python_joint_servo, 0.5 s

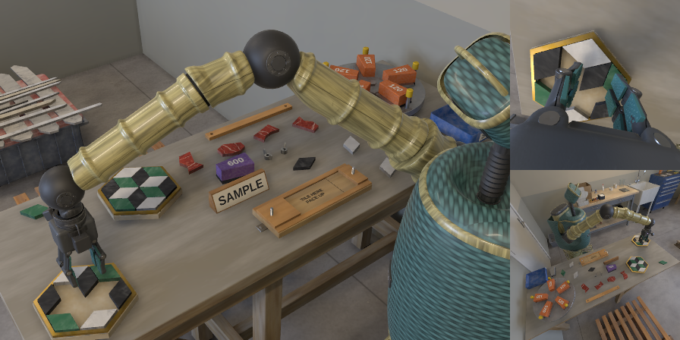R joints 129 -6 30 70 -22 -64 79, 862 95 66, 0 0 -100, -70 -72 1, 52. Torso joints 483. Base. Camera 341 913 1039, 13 -78 -62, -99 -17 0
arm.servo_j([2.256, -0.112, 0.527, 1.223, -0.377, -1.112, 1.374])
arm.gripper.move(0.052)
torso.move(0.483)
base.move(0.000, 0.000, 0.000)

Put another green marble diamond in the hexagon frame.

arm.servo_j([2.429, 0.013, 0.521, 1.469, -0.392, -1.072, 1.369])
arm.gripper.move(0.067)
torso.move(0.484)
